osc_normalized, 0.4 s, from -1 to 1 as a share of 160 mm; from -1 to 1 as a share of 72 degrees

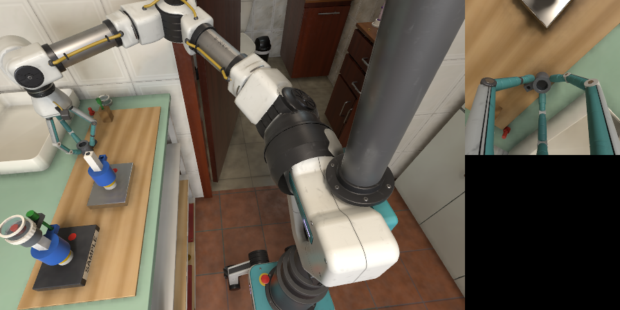R 640 -402 899, 0 -1 -100, 98 21 0, 34, tips 0 -25 198, 20 11 198, -20 11 198. Base. Camera 236 169 1458, -7 -64 -77, -99 13 -1

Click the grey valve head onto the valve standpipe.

[0.003, -0.002, -0.009, 0.000, 0.000, 0.000, 0.55, 0.000, -0.032, 0.020, 0.054, 0.032, 0.026, -0.057, 0.032, 0.027, 0.000, 0.000, 0.000]
